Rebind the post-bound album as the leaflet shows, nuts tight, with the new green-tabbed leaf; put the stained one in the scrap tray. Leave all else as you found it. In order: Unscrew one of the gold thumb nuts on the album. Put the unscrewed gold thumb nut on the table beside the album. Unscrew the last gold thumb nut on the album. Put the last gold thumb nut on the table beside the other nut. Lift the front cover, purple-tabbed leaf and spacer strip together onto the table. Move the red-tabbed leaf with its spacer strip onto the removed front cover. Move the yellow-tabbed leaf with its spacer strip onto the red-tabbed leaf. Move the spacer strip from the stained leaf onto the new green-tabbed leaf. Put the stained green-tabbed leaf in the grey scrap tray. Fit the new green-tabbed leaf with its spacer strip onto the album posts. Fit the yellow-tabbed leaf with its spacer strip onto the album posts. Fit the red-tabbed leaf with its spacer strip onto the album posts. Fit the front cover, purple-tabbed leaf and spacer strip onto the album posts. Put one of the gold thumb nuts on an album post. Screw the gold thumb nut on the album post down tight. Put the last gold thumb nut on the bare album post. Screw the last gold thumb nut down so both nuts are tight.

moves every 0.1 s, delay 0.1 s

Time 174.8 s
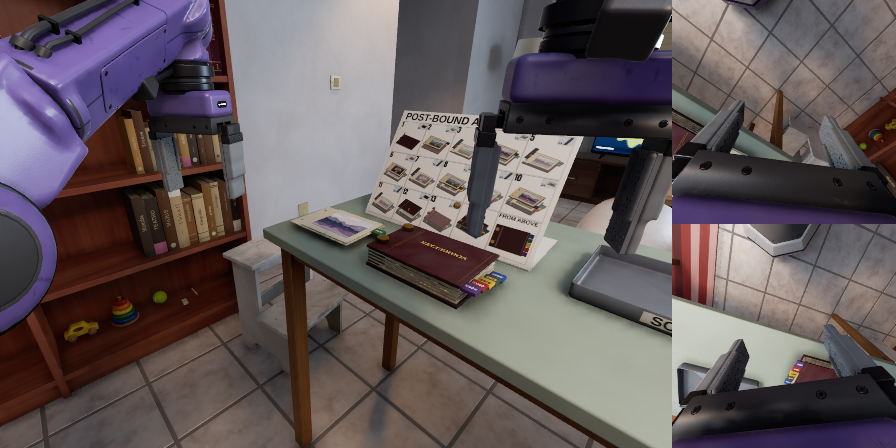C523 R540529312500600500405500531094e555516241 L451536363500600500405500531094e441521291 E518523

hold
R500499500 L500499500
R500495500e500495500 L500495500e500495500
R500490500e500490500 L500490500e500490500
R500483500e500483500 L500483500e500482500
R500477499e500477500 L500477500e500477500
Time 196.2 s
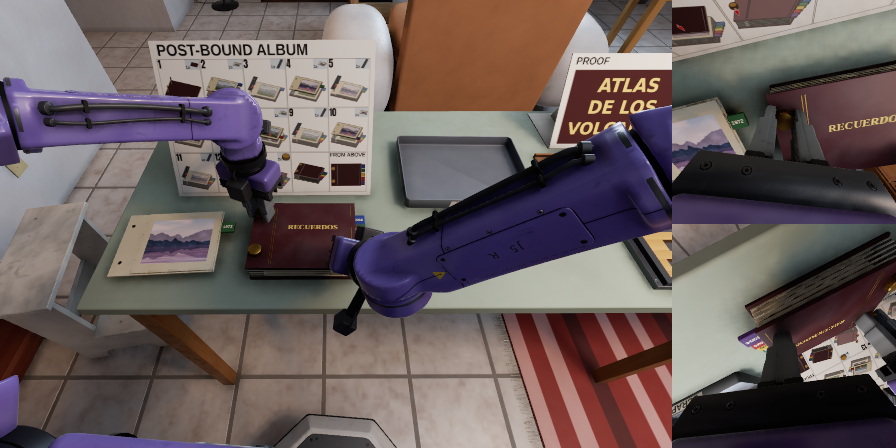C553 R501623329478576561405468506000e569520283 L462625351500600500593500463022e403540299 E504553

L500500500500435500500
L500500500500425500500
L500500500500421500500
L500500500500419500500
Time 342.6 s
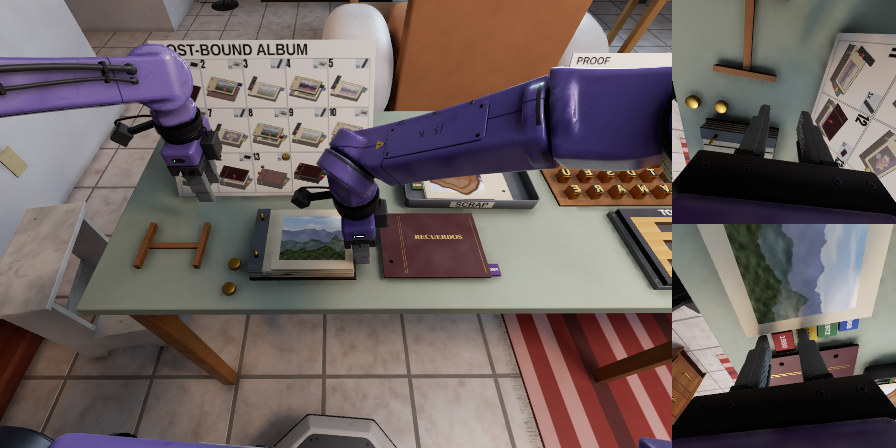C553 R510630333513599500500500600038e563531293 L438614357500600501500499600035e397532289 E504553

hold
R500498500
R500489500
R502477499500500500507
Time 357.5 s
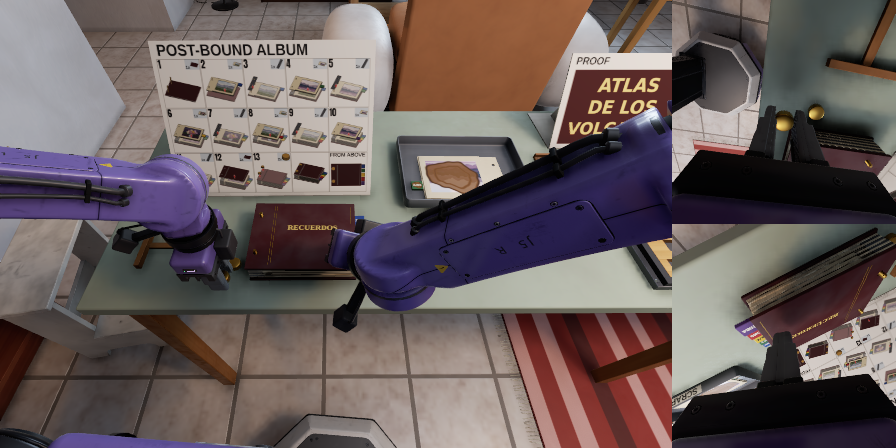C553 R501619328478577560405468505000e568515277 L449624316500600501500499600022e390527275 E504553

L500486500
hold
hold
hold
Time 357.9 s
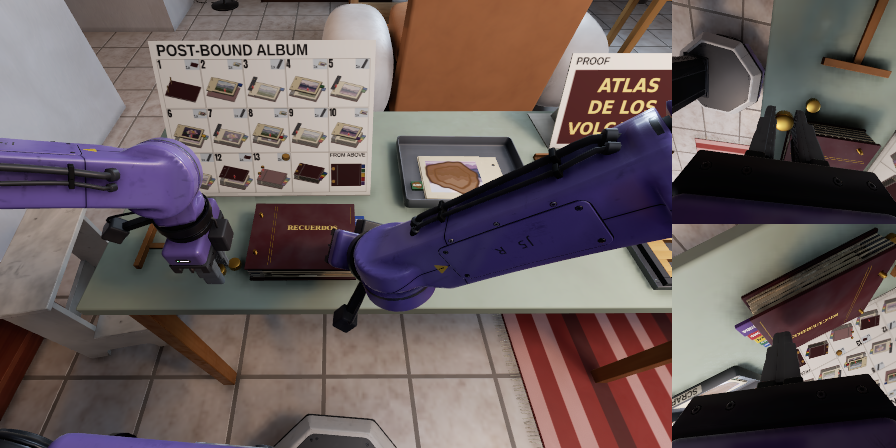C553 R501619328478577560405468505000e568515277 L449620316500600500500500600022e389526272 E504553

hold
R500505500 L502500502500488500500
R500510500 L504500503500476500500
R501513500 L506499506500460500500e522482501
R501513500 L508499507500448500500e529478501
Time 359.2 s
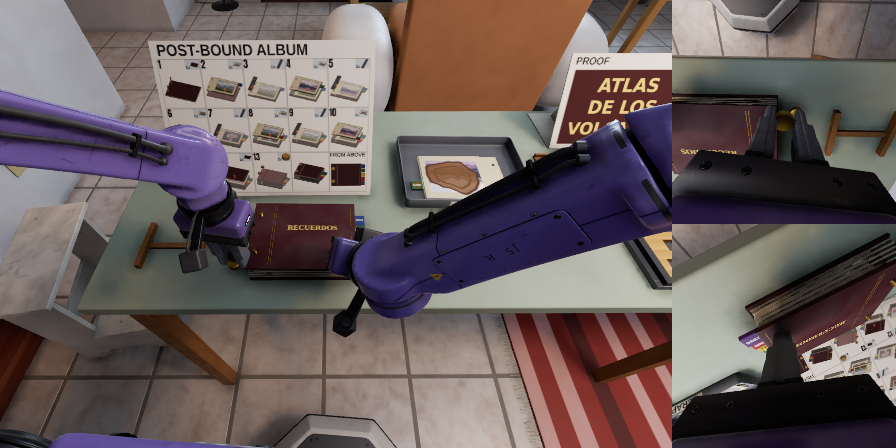C553 R501623328478576561405468505000e566518281 L455619323500600500400500507022e416510273 E504553

L511500511500428500500e550490497
L511500511500428500500e549493496
L510499511500429500500e547496496
L510500511501432500500e544498496
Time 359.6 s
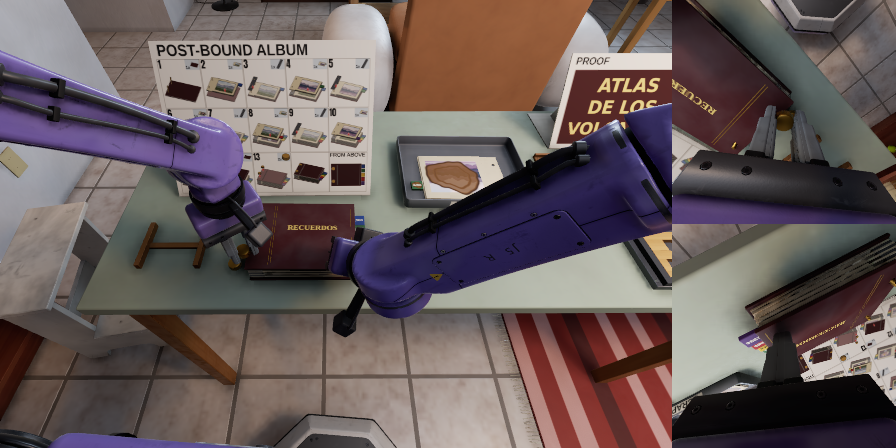C553 R501623328478576561405468505000e566518281 L459619326500600500422500437022e431507272 E504553

L508500509501441500500e538500496
L507501508501451499500
L504504505500465499500
L503506504500478499500
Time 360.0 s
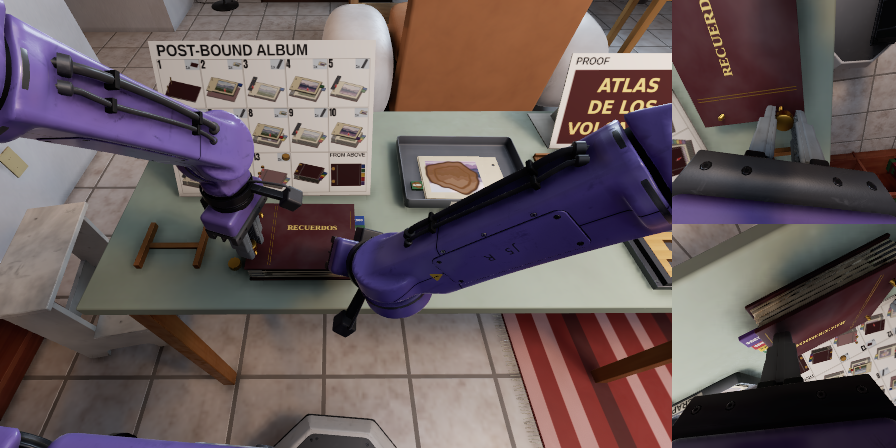C553 R501623328478576561405468505000e566518281 L461620328500600500473500404022e443506271 E504553

L502506502500488500500
L501504502
hold
hold
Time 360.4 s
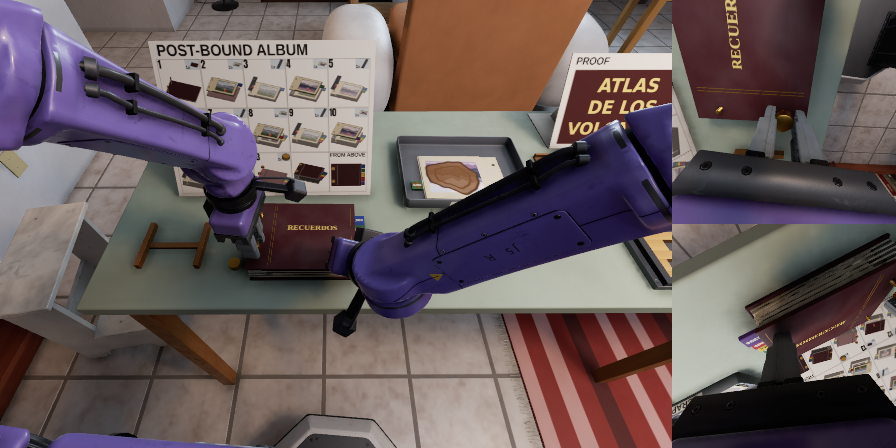C553 R501623328478576561405468505000e566518281 L462621329500600500487500401022e447507271 E504553

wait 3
L500501500
L501503500499500500500
L501505500
L501507500
L500508500
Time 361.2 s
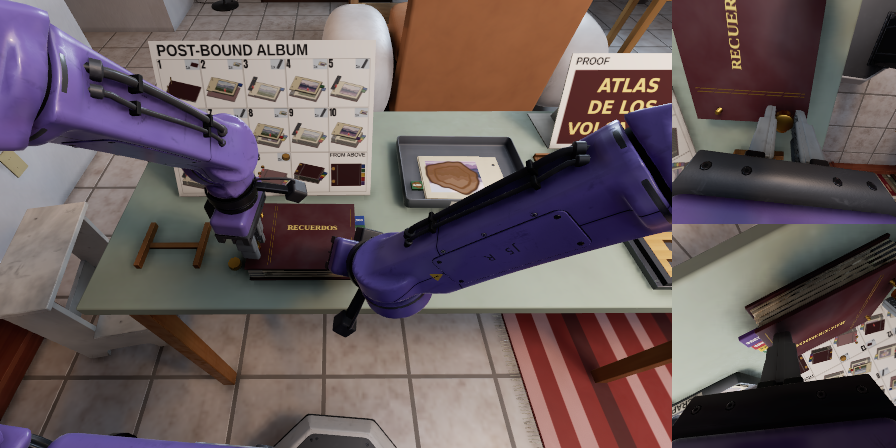C553 R501623328478576561405468505000e566518281 L462622329500600500488500401022e447507272 E504553

L500507500
L500506500
hold
hold
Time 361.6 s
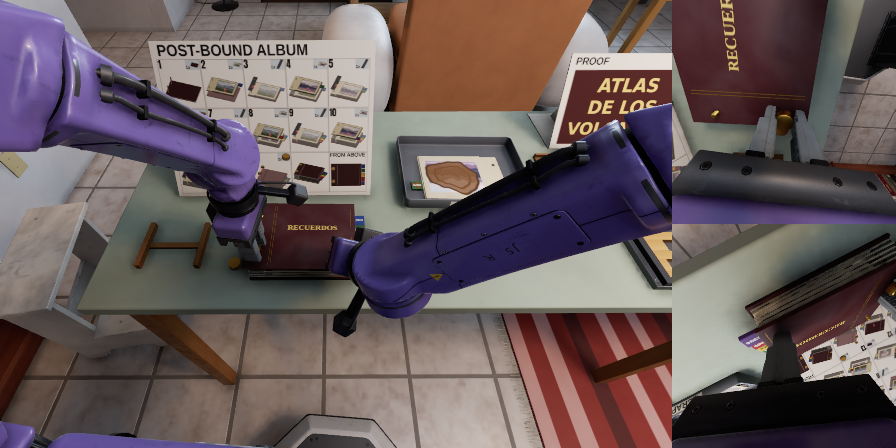C553 R501623328478576561405468505000e566518281 L462624329500600500488500401022e447508273 E504553

hold
L500501500500523500500
L500501500500547500500
L500501499500567500500
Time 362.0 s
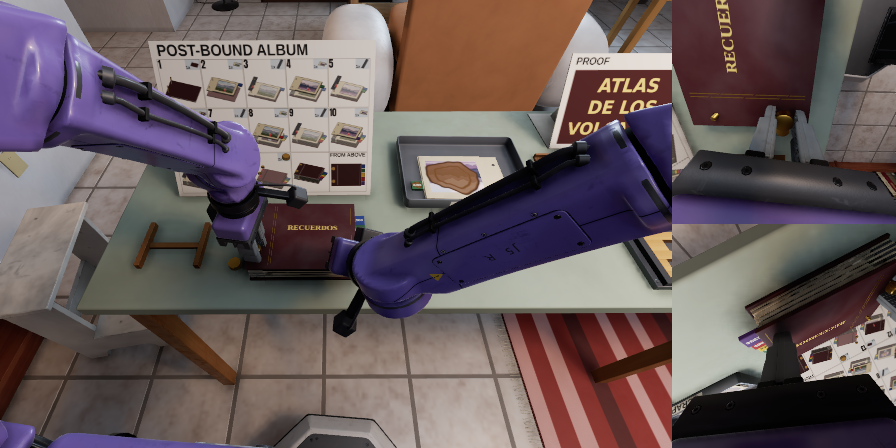C553 R501623328478576561405468505000e566518281 L462624329500600500479500402022e447508274 E504553

L500501499500576500500e457504512
L499501499500579499500
L499501499499581499500
L499501500499581499500
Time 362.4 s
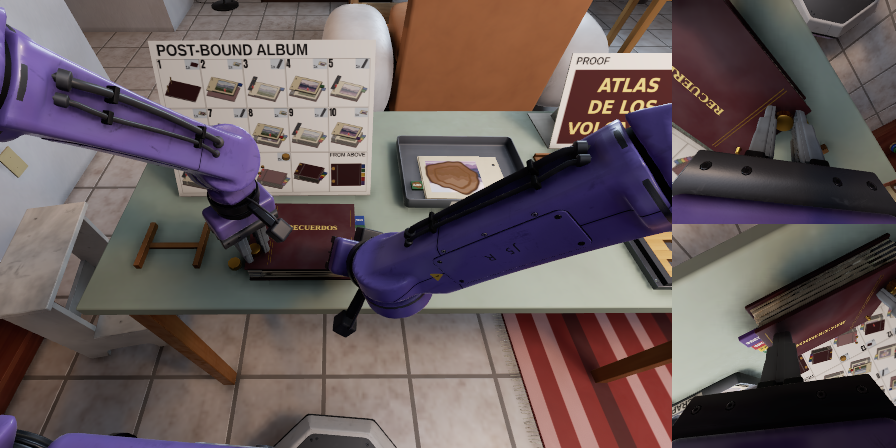C553 R501623328478576561405468505000e566518281 L462624329500600500417500444022e437509276 E504553

L499501500499581500500
L499501500500581500500e452519515
L498501500500581500500
L498500501500581500500
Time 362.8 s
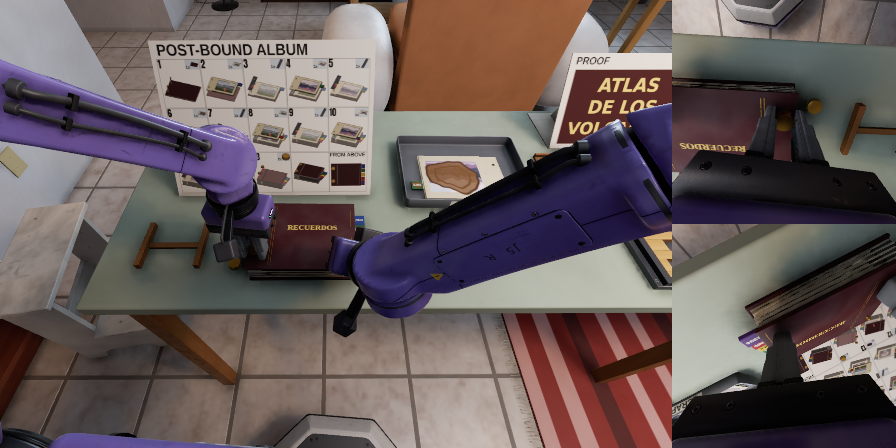C553 R501623328478576561405468505000e567518281 L461624329500600500403500523022e423512280 E504553

L498500501499581500500
L498500501499582500500e458530514
L499500502499581500500
L499500502500581499500
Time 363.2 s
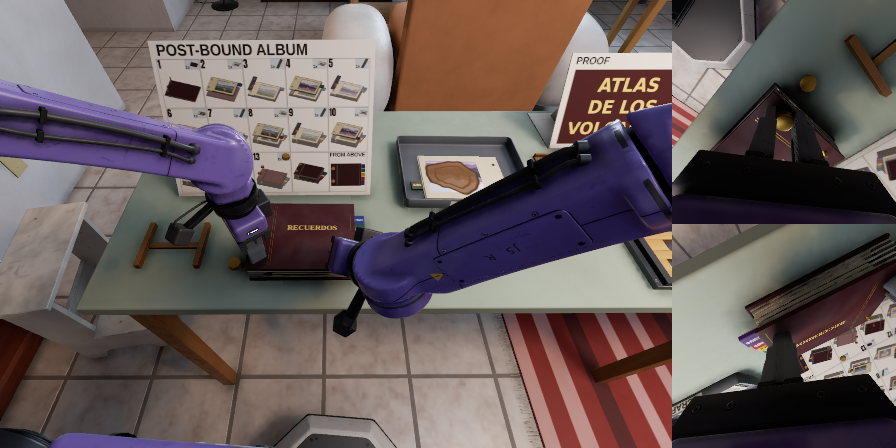C553 R501623328478576561405468505000e566518281 L461624329500600500453500588022e410520285 E504553

L499500502500581499500e467534511
L499500502500581499500
L500500502500581500500
L500500502500580500500e478531509
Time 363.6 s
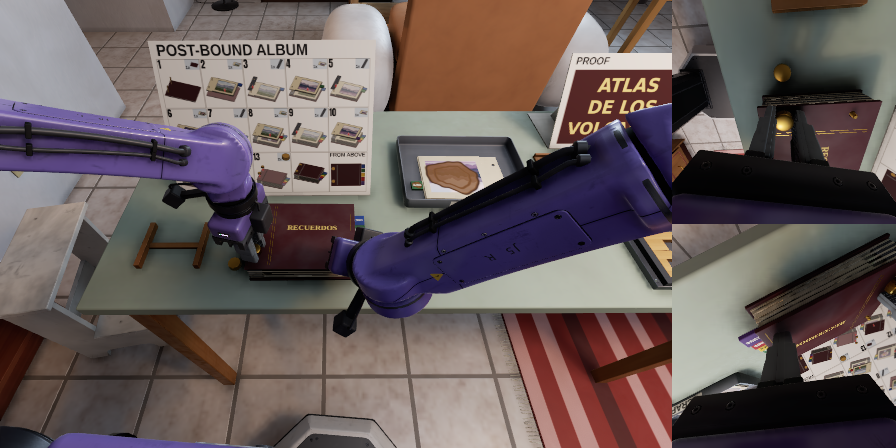C553 R501623328478576561405468505000e566518281 L461624329500600500534500594022e400529288 E504553

L500500502500580500500
L501500502500580500500
L501500502500581500500
L501500502500581499500e487527506
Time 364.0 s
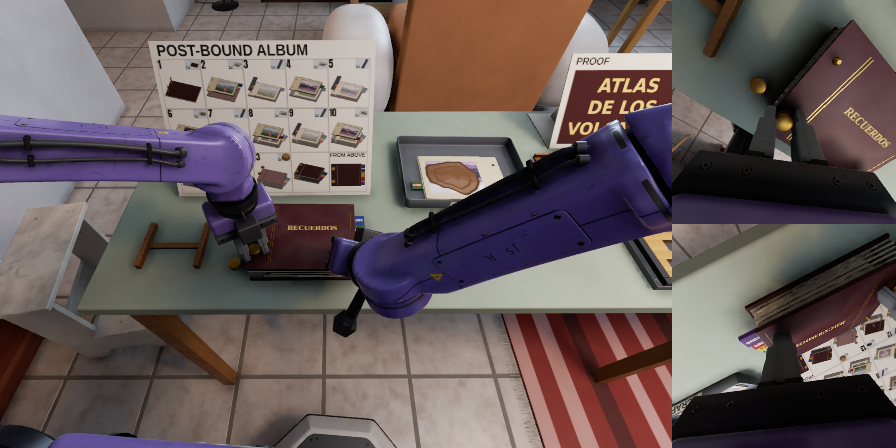C553 R501623328478576561405468505000e567518281 L461624329500600500593500538022e394538291 E504553

L501500501500581499500
L501500501500580499500
L501500501500577499500e492523504
L501500501500557499500
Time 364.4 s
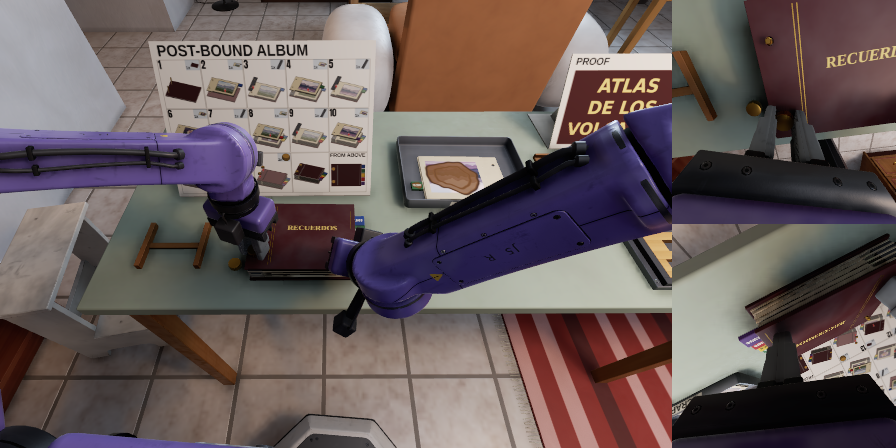C553 R501623328478576561405468505000e566518281 L462624330500600500590500457022e390545293 E504553

L501500501500535499500
hold
hold
hold
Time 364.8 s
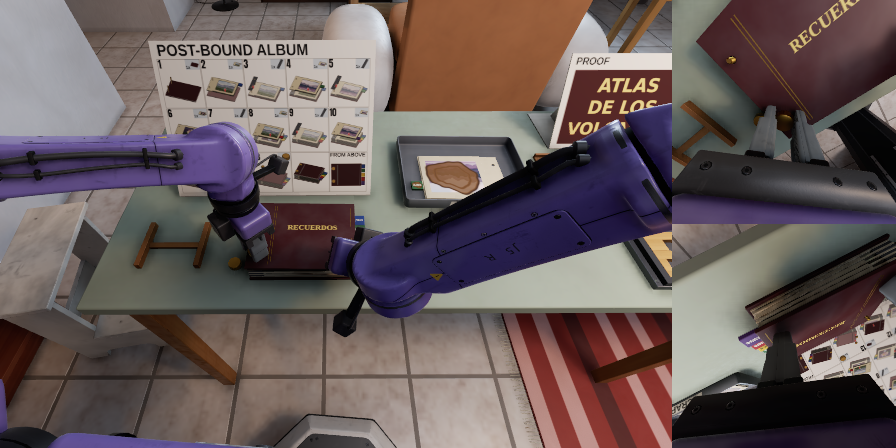C553 R501623329478576561405468505000e567518281 L462624330500600500566500425022e389549293 E504553

L501500501500500500500
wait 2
L501500501500499500515
L501500501500499500511
hold
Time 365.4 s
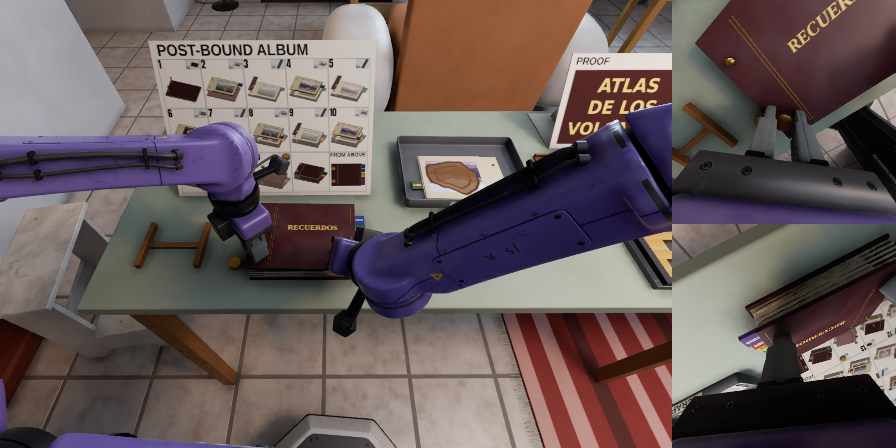C553 R501623328478576561405468505000e567518281 L462624330500600500565500424034e389549293 E504553

hold
L500500500500496500500
L500500500500477500500
L500500500500455500500
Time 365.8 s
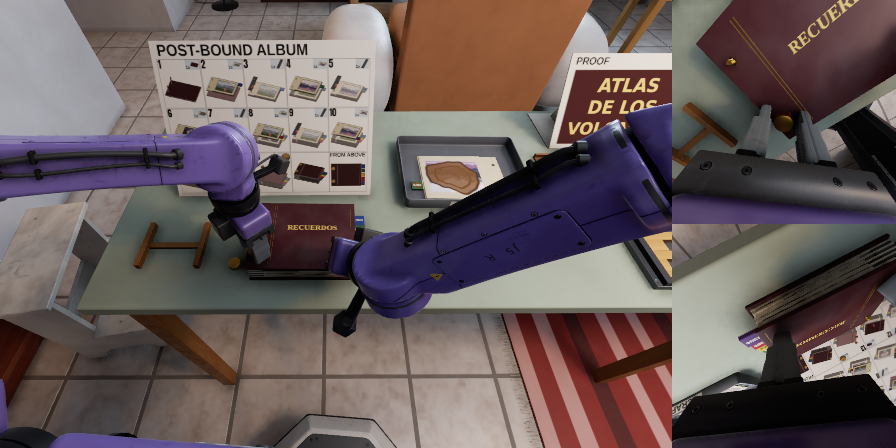C553 R501623328478576561405468505000e567518281 L462624330500600500566500425033e389549293 E504553

L500500500500437500500e506484497
L500500500500427500500
L500500500500423500500
L500500500500422500500e511478496
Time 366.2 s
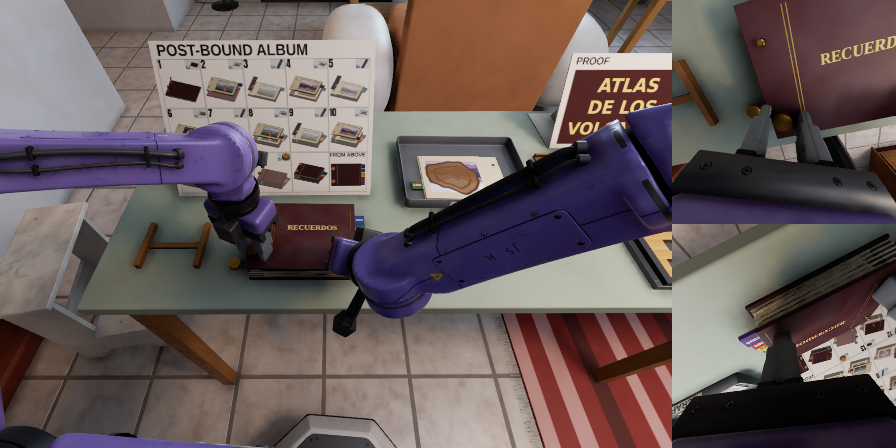C553 R501623328478576561405468505000e566518281 L462624330500600500595500468033e391545293 E504553

L500500501500421500500
L500500500500421500500
L500500501500421500500
L500500501500422500500e519473494
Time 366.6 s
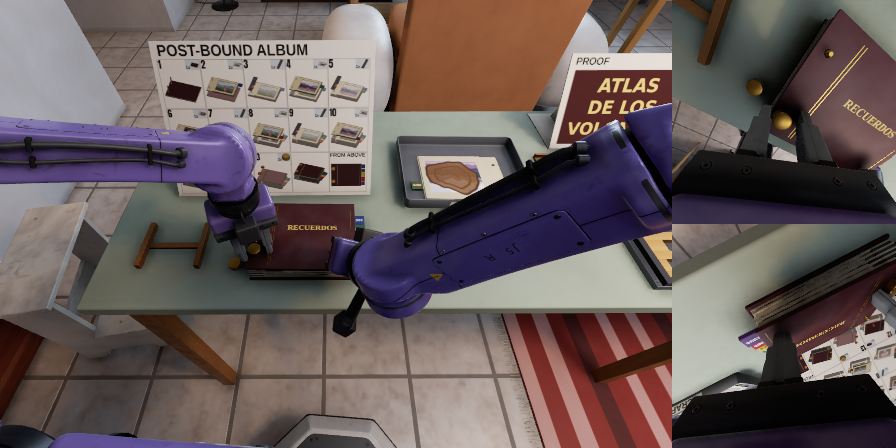C553 R501623328478576561405468505000e566518281 L462624329500600500588500547033e394538291 E504553

L500500501499422500500
L500500501499421500500
L500500500499421500500e526472491
L500500500500421501500
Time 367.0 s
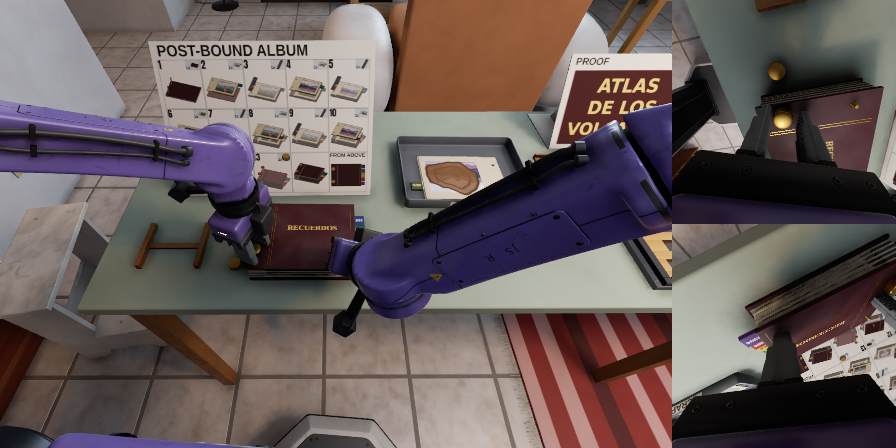C553 R501623328478576561405468505000e566518281 L462625330500600500527500596033e400530289 E504553

L500500500500421501500
L500500501500422501500e534472488
L500500501500422500500
L499500501500422500500
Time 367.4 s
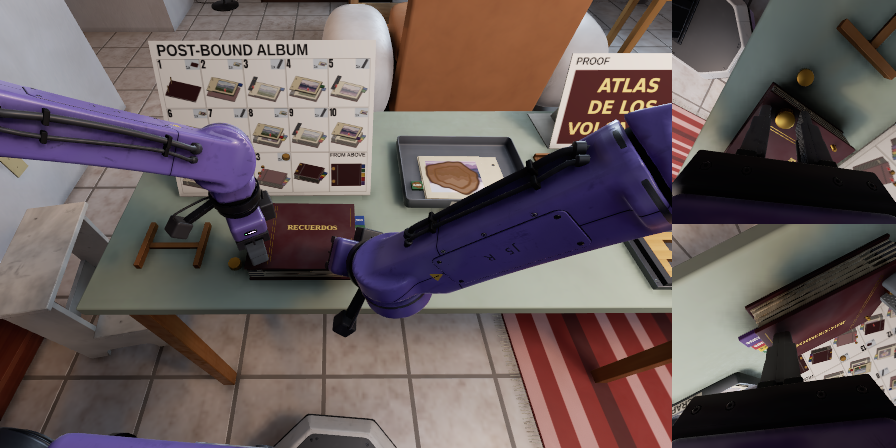C553 R501623328478576561405468505000e566518281 L462624329500600500447500585033e410520286 E504553

L499500501500421500500
L500500501500421500500e541480486
L500500501500421500500
L500500501500422500500
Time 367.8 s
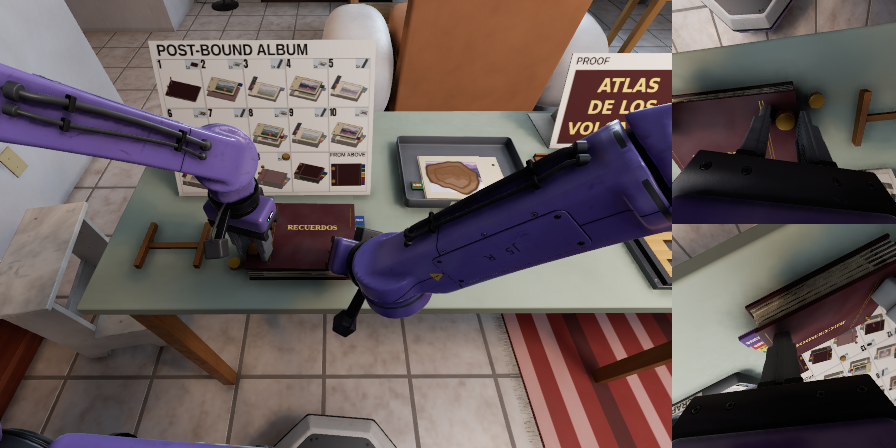C553 R501623328478576561405468505000e566518281 L462624329500600499402500520033e422513282 E504553

L500499501500422500500
L500500501500422500500e542491487
L500500501500422500500
L500500501500424500500
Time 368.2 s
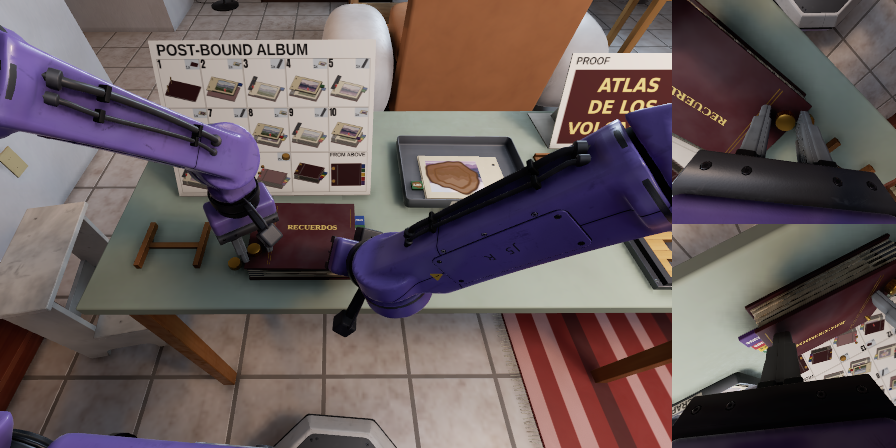C553 R501623328478576561405468505000e566518281 L462624329500600499418500442033e435509278 E504553

L499500501500437500500
L499500500500453500500
L498500500500472500500
hold
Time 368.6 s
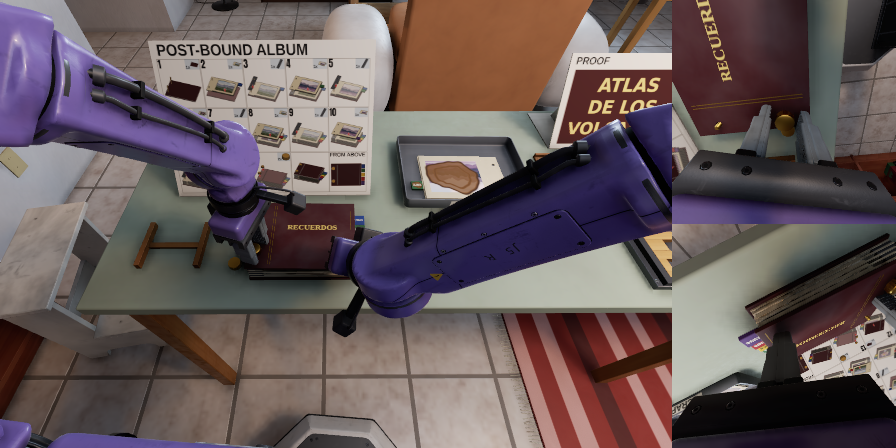C553 R501623328478576561405468505000e566518281 L462624329500600500475500403033e446508274 E504553

hold
L500500500500499500480
hold
hold
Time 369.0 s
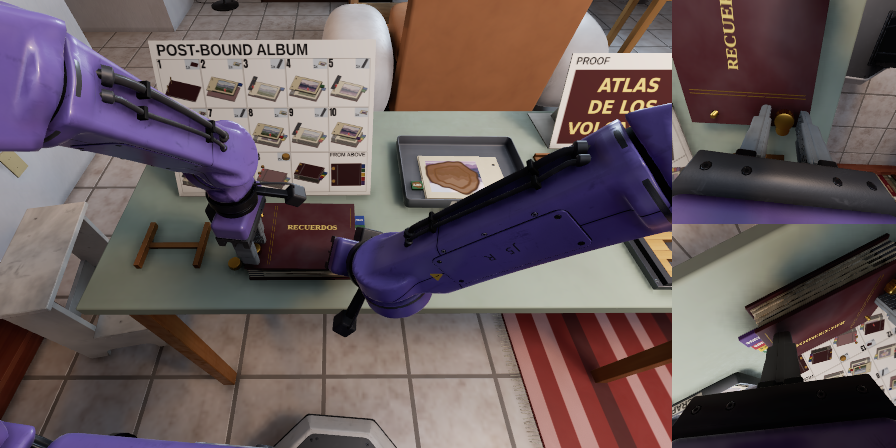C553 R501623328478576561405468505000e567518281 L461624329500600500487500401025e447508274 E504553

hold
L500500500500501500500
L500500500500508500500
L500501500500518500500
L500501500500537500500e479500507
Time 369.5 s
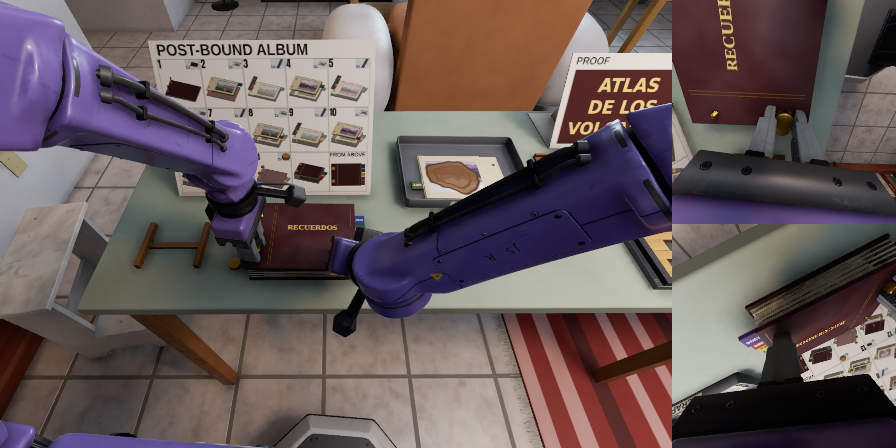C553 R501623328478576561405468505000e566518281 L461624329500600500484500401023e447508273 E504553

L500501500500554500500
L500501500500568500500
L500501500500575500500e457506513
L500501500500577500500
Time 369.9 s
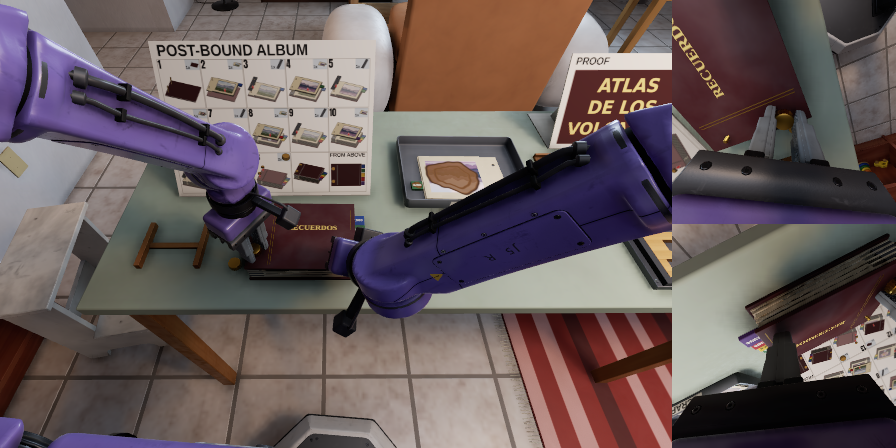C553 R501623328478576561405468505000e566518281 L461624329500600500436500423023e440508276 E504553

L500501500499578500500
L500501500499578500500
L500501500499579500500e453518515
L500501500499578500500
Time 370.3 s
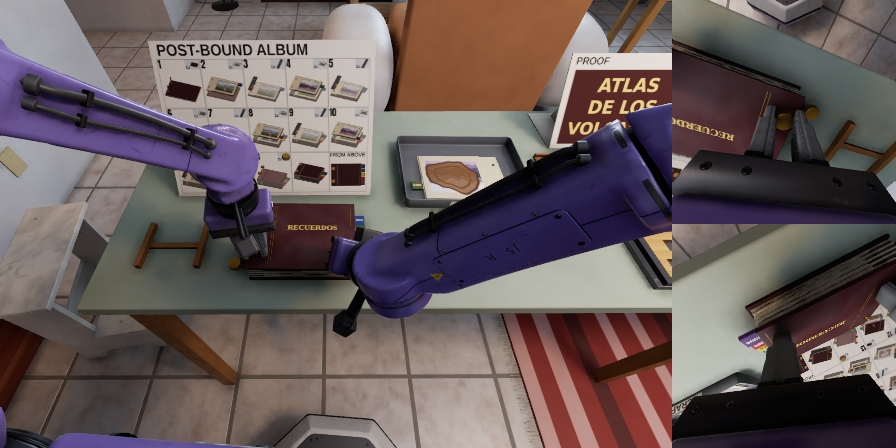C553 R501623328478576561405468505000e567518281 L461624329500600500400500493023e428511279 E504553

L500501500499578499500
L500501500499578499500
L500501500499579499500e458528514
L500501500500579499500
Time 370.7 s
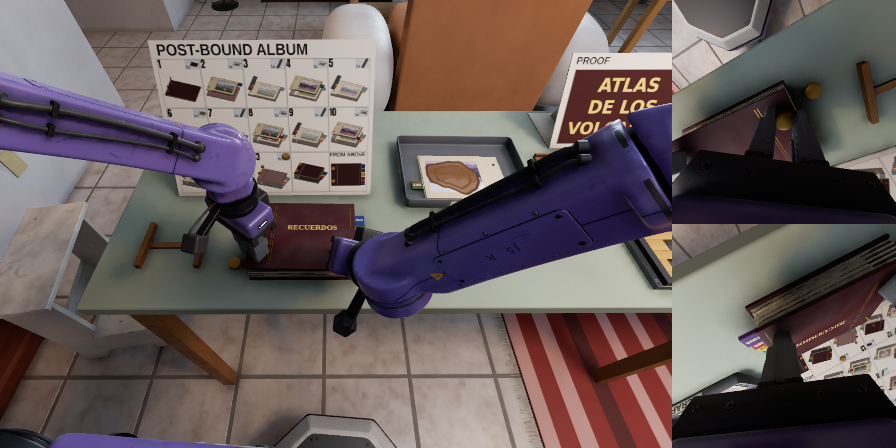C553 R501623328478576561405468505000e567518281 L461624329500600500427500568023e415517284 E504553

L500501500500579499500e462532513
L500500500500578500500
L500500500500578500500
L500500500500578500500e473532509
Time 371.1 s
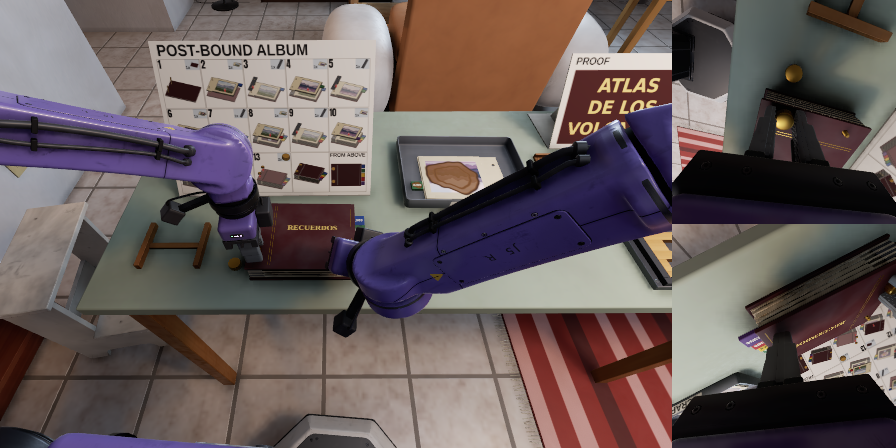C553 R501623328478576561405468505000e567518281 L461624329500600500500500600023e404526287 E504553

L500500500500578500500
L500500500499578500500
L500500500499578500500
L500500500499579500500e483529507
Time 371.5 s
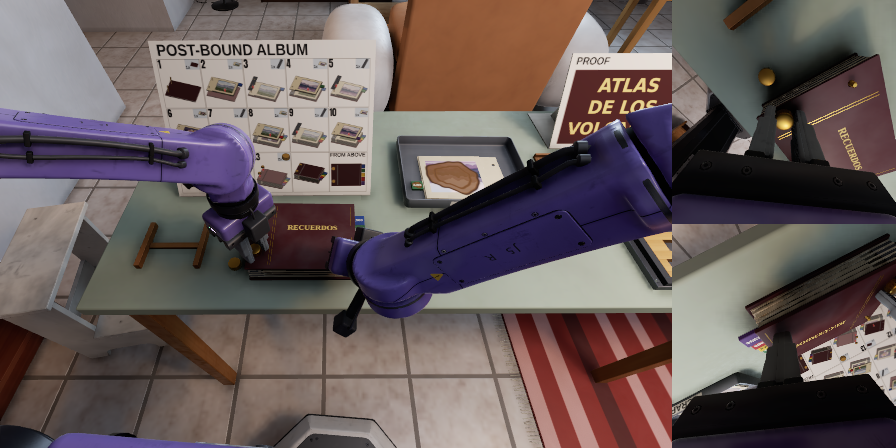C553 R501623328478576561405468505000e567518281 L461624329500600500572500569023e396534290 E504553

L500500500500579500500
L500500500500579500500
L500500500500578499500
L500500500500578499500e491524504
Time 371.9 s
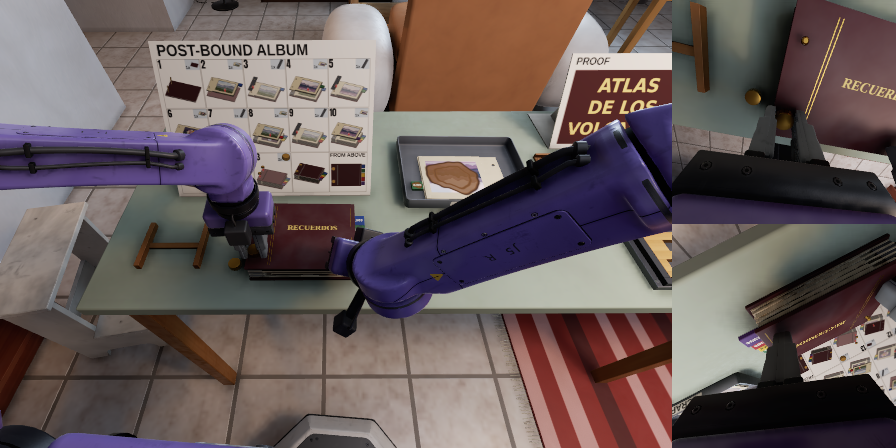C553 R501623328478576561405468505000e567518281 L461624329500600500600500494023e392542292 E504553

L500500500500575499500
L500500500500556500500
L500500500499534500500
hold
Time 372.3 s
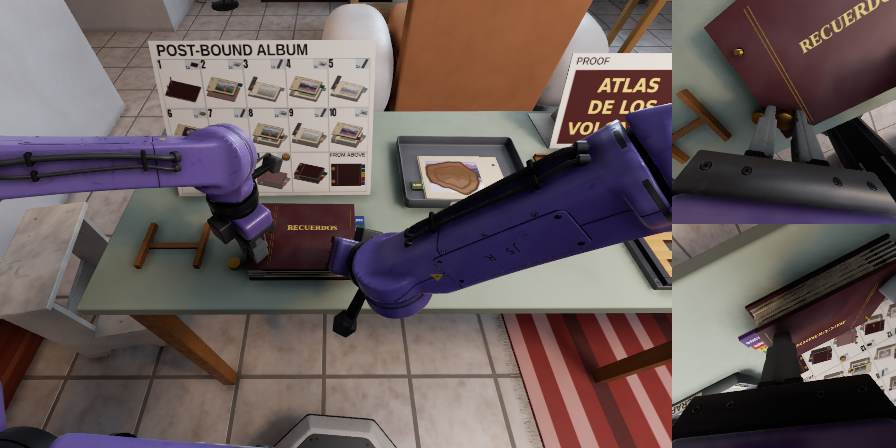C553 R501623328478576561405468505000e567518281 L461624329500600500571500430023e389549293 E504553

hold
hold
hold
L500500500500500500515
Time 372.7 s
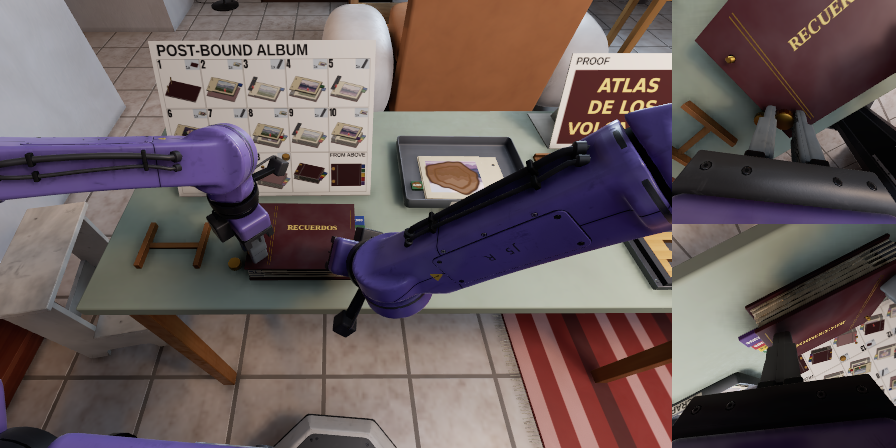C553 R501623328478576561405468505000e567518281 L461624329500600500566500425023e389549293 E504553

L500500500500500500510
hold
hold
L500500501500496500500
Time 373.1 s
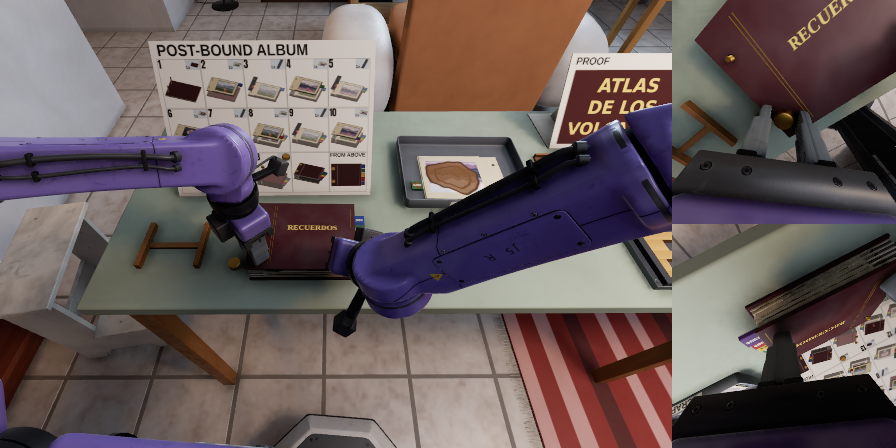C553 R501623328478576561405468505000e567518281 L461624329500600500566500425033e389549293 E504553

L500500501500477500500
L500500501500455500500e503491498
L501500501500437500500
L501501500500427500500
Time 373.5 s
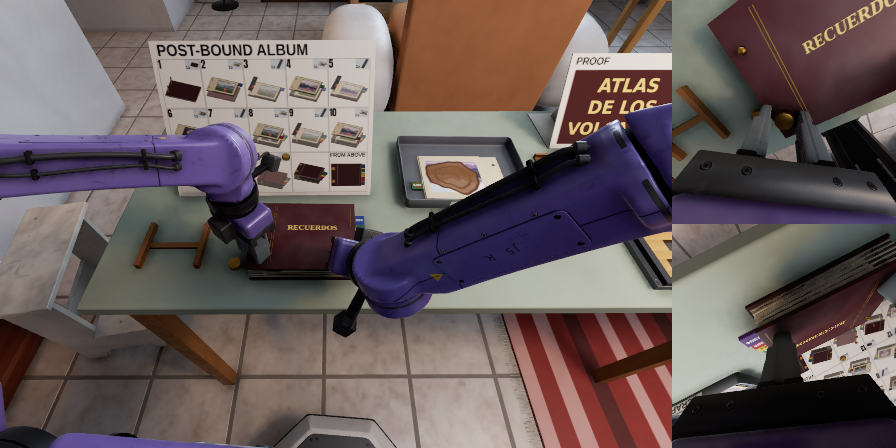C553 R501623328478576561405468505000e567518281 L461624329500600500582500443033e389548293 E504553

L500500500500423500500
L500500500500422500500e510477495
L500500500500421500500
L500500501500421500500
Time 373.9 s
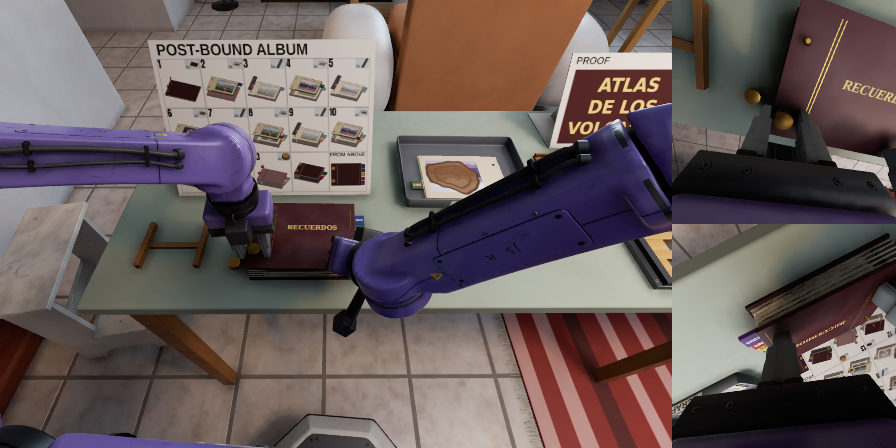C553 R501623328478576561405468505000e567518281 L461624329500600500598500518033e392542292 E504553

L500500501500421500500e516474495
L500500501500422500500
L500500500500422500500
L500500500500422500500e522472492
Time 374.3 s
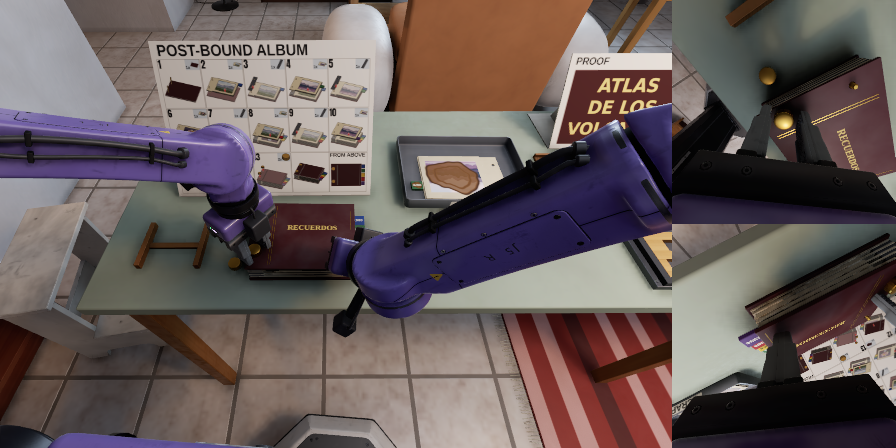C553 R501623328478576561405468505000e566518281 L462625329500600500554500584033e396534290 E504553

L500500501500421500500
L499500501500421500500
L499500501499421500500e531472489
L500500501500421500500
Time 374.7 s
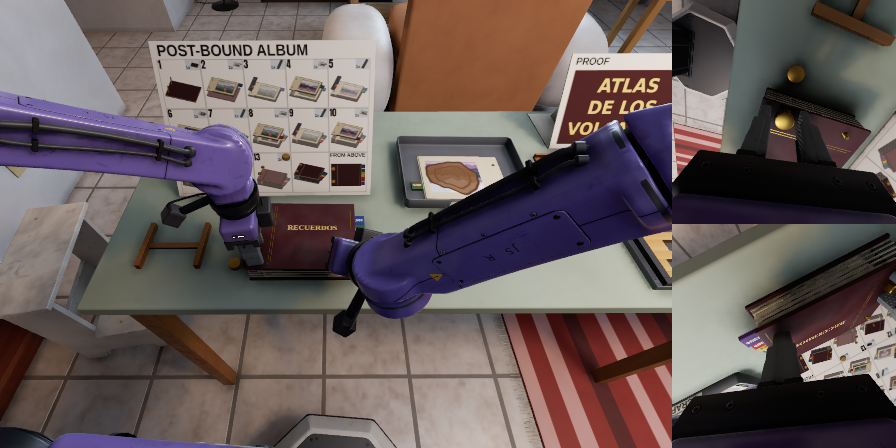C553 R501623328478576561405468505000e566518281 L462625329500600500476500597033e404526287 E504553

L500500501500421500500e536474488
L500499501500422500500
L500499501500422500500
L500499501500422500500
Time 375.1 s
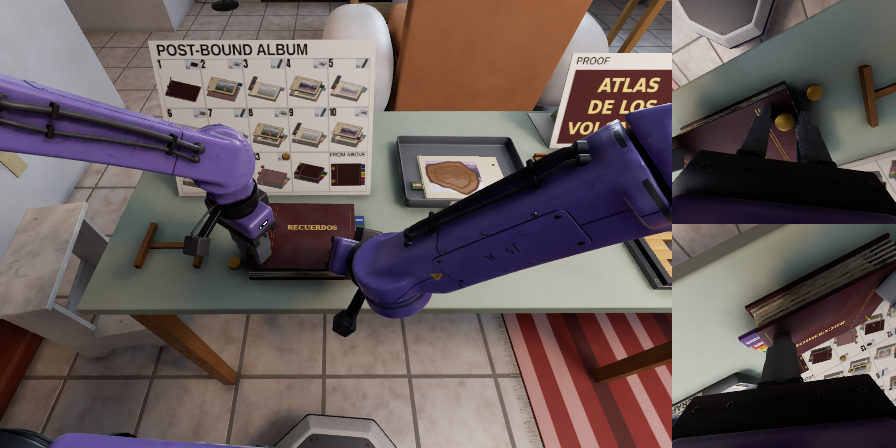C553 R501623328478576561405468505000e566518281 L462624329500600500413500549033e414517284 E504553

L500500501500421500500e543482487
L500500501500421500500
L500500501500421500500
L500500501500422500500
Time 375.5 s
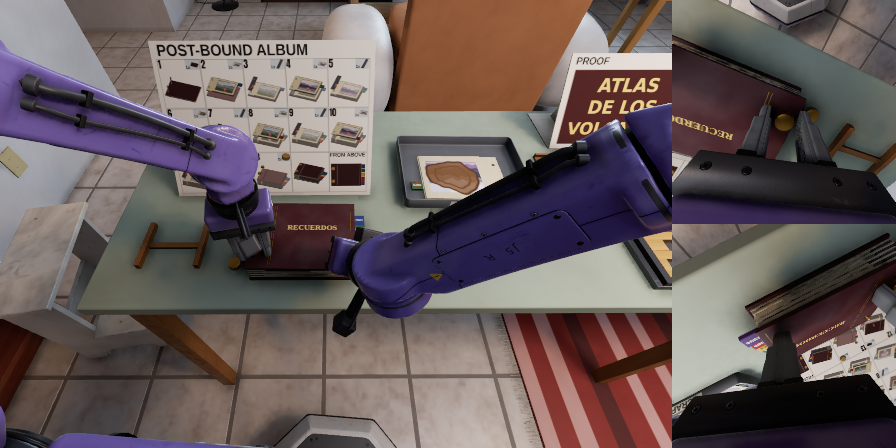C553 R501623328478576561405468505000e566518281 L462624329500600500405500469033e427511280 E504553

L500500501500422500500e541493488
L499500501500424500500
L500500501500437500500
L500500501500454500500
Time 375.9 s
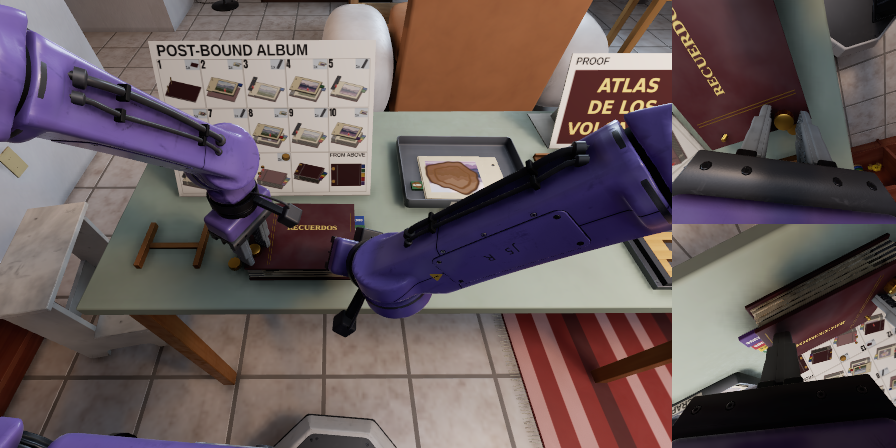C553 R501623328478576561405468505000e566518281 L461624329500600500456500410033e440508276 E504553

L500500501500472500500
hold
hold
L500500500500499500480
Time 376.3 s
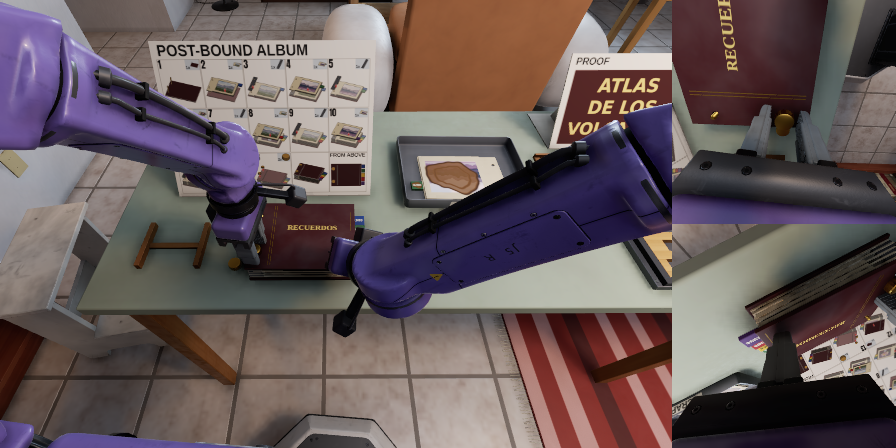C553 R501623328478576561405468505000e566518281 L461624329500600500487500401033e446508274 E504553

hold
hold
hold
L500501500500501500500
L500501500500508500500
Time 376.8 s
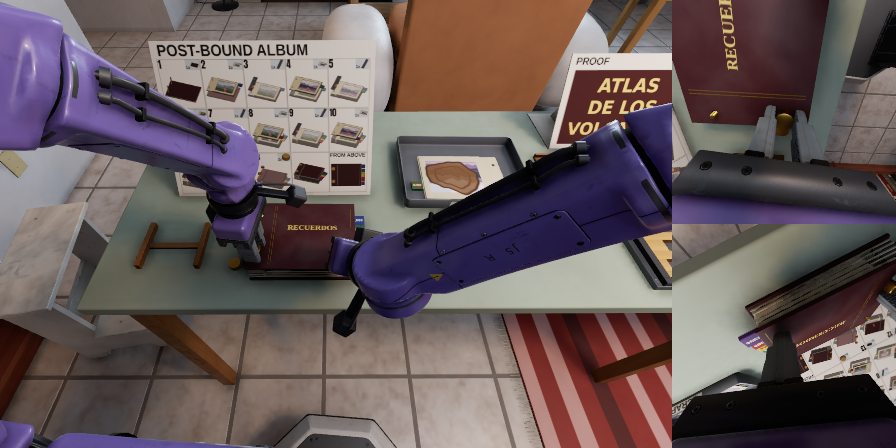C553 R501623328478576561405468505000e566518281 L462624329500600500487500401023e447508274 E504553

L500501500500518500500
L500501500500537500500
L500501500500555500500
L500501500500568500500e461504512
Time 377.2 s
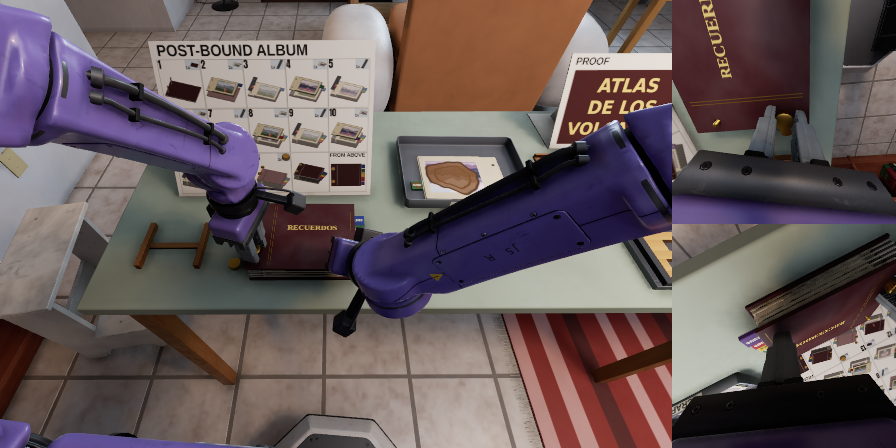C553 R501623328478576561405468505000e566518281 L461624329500600500467500406023e444508275 E504553

L500501500500574500500
L500501500499577499500
L500501500499578499500
L500501500499578499500
